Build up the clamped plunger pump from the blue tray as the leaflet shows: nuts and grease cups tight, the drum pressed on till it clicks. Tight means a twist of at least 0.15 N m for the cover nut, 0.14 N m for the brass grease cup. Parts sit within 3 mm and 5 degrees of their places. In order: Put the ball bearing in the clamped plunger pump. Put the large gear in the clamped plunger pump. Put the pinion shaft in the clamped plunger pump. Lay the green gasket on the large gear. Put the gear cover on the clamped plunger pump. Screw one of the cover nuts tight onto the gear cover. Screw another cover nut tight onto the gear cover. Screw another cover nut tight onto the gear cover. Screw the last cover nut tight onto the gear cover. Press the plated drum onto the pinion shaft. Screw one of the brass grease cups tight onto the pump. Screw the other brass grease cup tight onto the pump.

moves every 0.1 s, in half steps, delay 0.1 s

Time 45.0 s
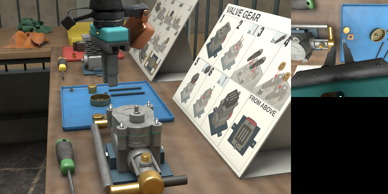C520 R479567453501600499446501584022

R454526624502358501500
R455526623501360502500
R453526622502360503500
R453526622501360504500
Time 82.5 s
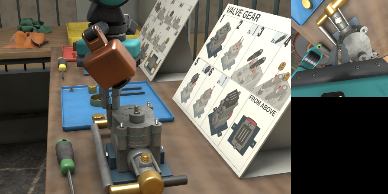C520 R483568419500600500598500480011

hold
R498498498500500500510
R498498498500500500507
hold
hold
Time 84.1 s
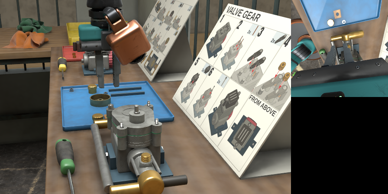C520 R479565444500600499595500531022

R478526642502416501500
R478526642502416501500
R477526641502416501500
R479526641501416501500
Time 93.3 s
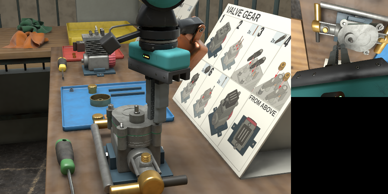C520 R505566401499600500449500586009

R500502500501648498500
R500502500500648498500
R500500500500648500500
R500500500500648500500
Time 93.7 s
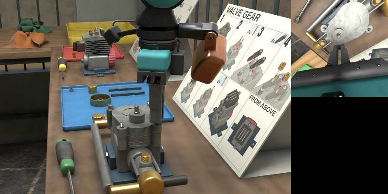C520 R505567401500600500529500596009

R500500500498648501500
R500500500499650498500
R500500500498650499500
R500500500498648499500
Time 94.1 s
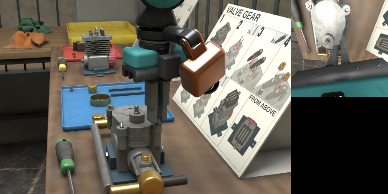C520 R505567401500600500590500543009

R500500500500648500500
R500500500500648500500
R500500500500646500500
R500500500500610500500
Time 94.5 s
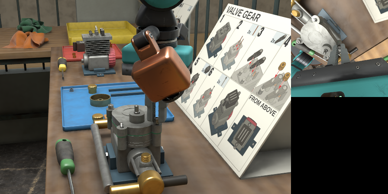C520 R505567401500600500592500462009

R499500498500566500500
hold
hold
hold
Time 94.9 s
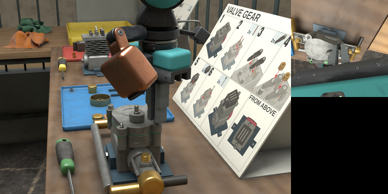C520 R505567401500600500564500423009

hold
R500500500500500500510
R500500500500500500508
hold
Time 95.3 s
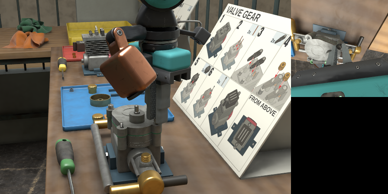C520 R505567401500600500563500423019

hold
R497498500500482500500
R497498500500440500500
R497498500500396500500
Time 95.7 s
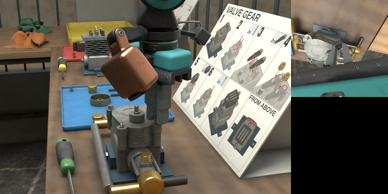C520 R505567401500600500567500425017

R497498500500368500500
R497498500500356500500
R497498499500354500500
R498498499501354498500
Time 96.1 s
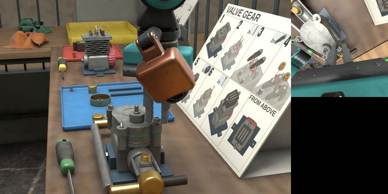C520 R505567402499600500599501487017

R498496500502354498500
R498496500500354498500
R498498499500352500500
R498498499500352500500
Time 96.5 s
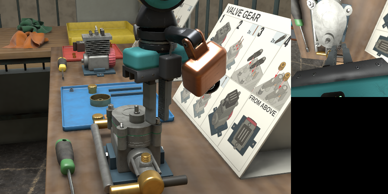C520 R505567401500600500583500556017

R497498500500352500500
R497498499502354499500
R498498501502354499500
R498498500500354500500
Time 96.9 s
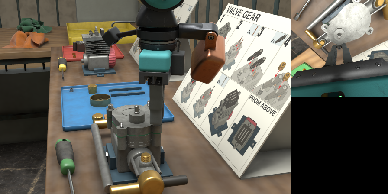C520 R505567401500600500504500600017

R498498500500352500500
R498498499500352500500
R498498499500352500500
R498498499500354500500
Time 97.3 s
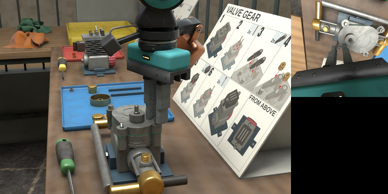C520 R505567402500600500428500570017

R499498498500354500500
R499498498501354502500
R498498501501354502500
R498498500500352500500
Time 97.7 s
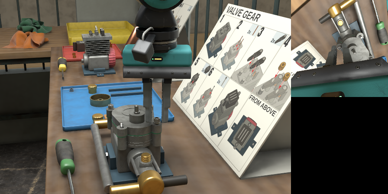C520 R505567401500600500400500495017

R498498500500352500500
R498498499500352500500
R500498500500364500500
R499498501500404500500
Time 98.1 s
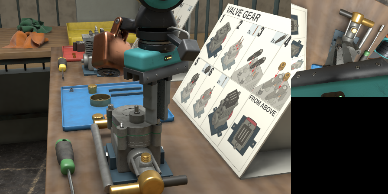C520 R505567401500600500429500429017

R498498501500448500483
hold
hold
hold
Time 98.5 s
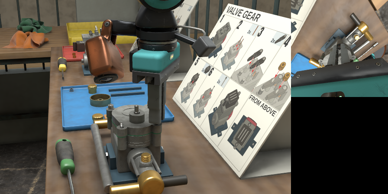C520 R505567401500600500465500406010

R498498501500512500500
R498498501500552500500
R498498501500596500500
R498498501500630500500
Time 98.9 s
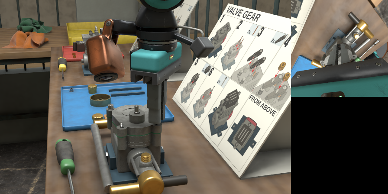C520 R505567401500600500452500412009

R498498501500642500500
R499498501501646499500
R498498499501646498500
R498498499501646498500
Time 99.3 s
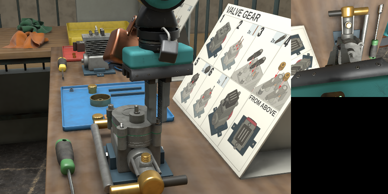C520 R505567401500600499404499472009

R498498500500646498500
R498498500500648500500
R498498500500648500500
R498498501500648500500
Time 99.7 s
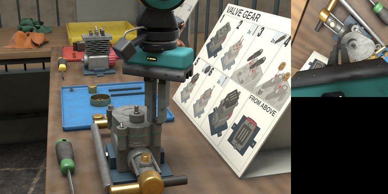C520 R505567401499600500415500552009

R498498501499646498500
R499498502500646497500
R498498499499646497500
R498498499501648498500
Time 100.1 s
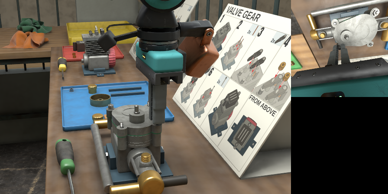C520 R505567401500600500481500598009

R498498500500648500500
R498498500500648500500
R498498501500646500500
R498498501498646501500
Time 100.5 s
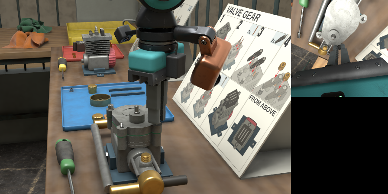C520 R505567401500600500560500580009

R500498500499646501500
R498498499499646502500
R498498499500648500500
R498498500500648500500
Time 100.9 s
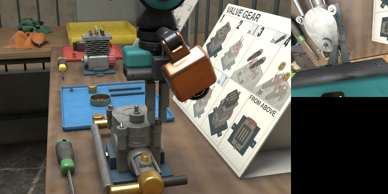C520 R505567401500600500599500510009

R498498500500648500500
R498498500500642500500
R498498501500604500500
R498498501500560500500
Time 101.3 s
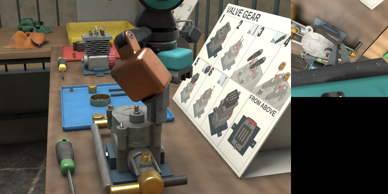C520 R505567401500600500581500442009

hold
hold
hold
hold
R498498499500500500510
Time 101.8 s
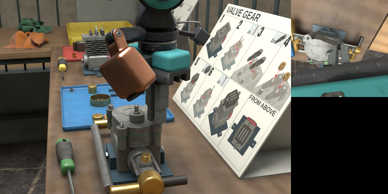C520 R505567401500600500563500422009

R498498499500500500508
hold
hold
R497498500500478500500
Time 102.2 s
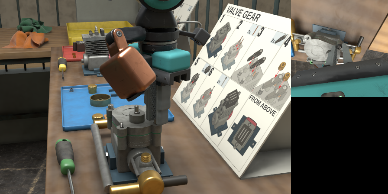C520 R505567401500600500563500422017

R499498502500436500500
R499498502500392500500
R499498501500366500500
R497498500500356500500
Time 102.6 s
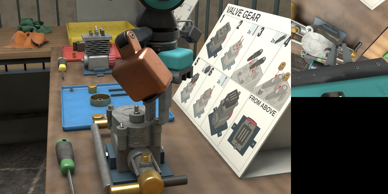C520 R505567402500600500587500451017

R497498499500354500500
R498498498500352500500
R498498500500352500500
R498498500500352500500
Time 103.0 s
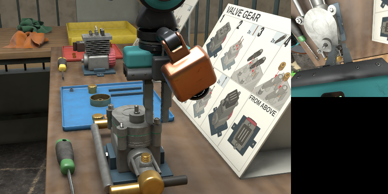C520 R505567401500600500595500530017

R498498499501354498500
R498498499501354498500
R499498499501354499500
R497498499500354500500
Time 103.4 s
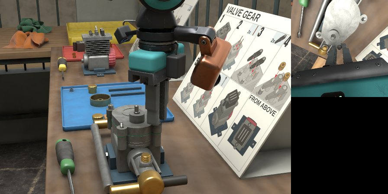C520 R505567401500600500542500591017

R498498501500352500500
R498498500500352500500
R498498500500352500500
R498498499500354500500
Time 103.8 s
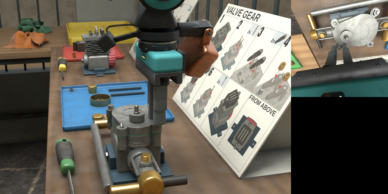C520 R505567402500600500461500592017

R498498499500354500500
R498498499502354501500
R499498498501354502500
R500498500501352502500
